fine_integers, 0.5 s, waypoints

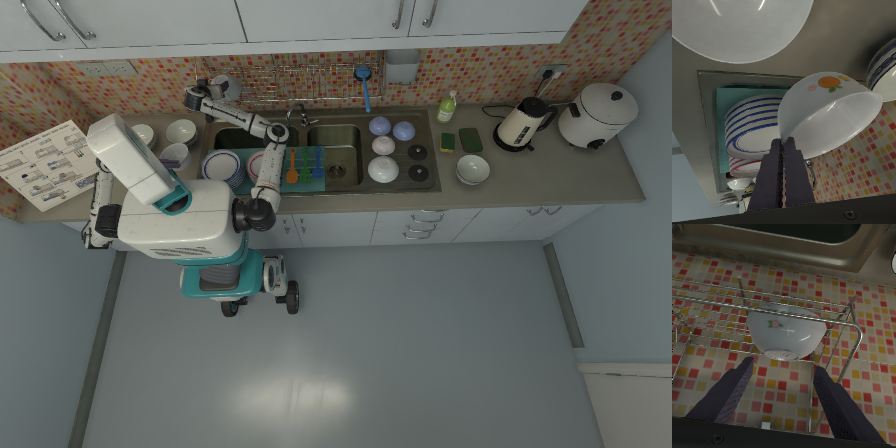R 664 -19 359, 84 0 -54, 0 100 0, 78. L 424 203 154, 37 -68 -64, 92 38 12, 4. Base. Camera -401 -489 1350, 39 0 -92, -4 -100 -2
66405,-1931,35917,26,21434,-1,7769,42416,20286,15424,13345,18882,-4791,447,0,0,0

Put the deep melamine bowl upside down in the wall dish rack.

57662,1541,35180,1932,21499,4294,7769,46281,21062,22045,7218,20795,-8031,10,1,0,1
